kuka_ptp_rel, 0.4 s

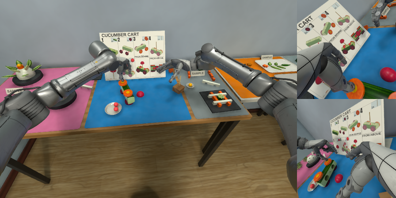R joints 59 50 -47 72 128 -52 11, 746 -152 134, -35 82 -46, 93 37 -3, 104, tips 9 -10 133, 24 110 136, 7 112 135, -11 113 131. L joints 64 33 -53 81 55 -59 28, 804 62 98, 3 -10 -99, -87 49 -8, 38, tips 13 -14 135, 16 -89 136, 7 -47 80, -11 -43 71. Torso joints 677. Base. Camera 139 -8 556, 70 -7 -71, -9 -100 0

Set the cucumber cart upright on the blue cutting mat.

L: PTP_REL {A1 0.05, A2 0.12, A3 0.09, A4 0.07, A5 0.13, A6 -0.09, A7 -0.07}
L: GRIP(39.3)
L: SET_thumb({thumb_x 0.5, thumb_y 1.2, thumb_z 0.4})
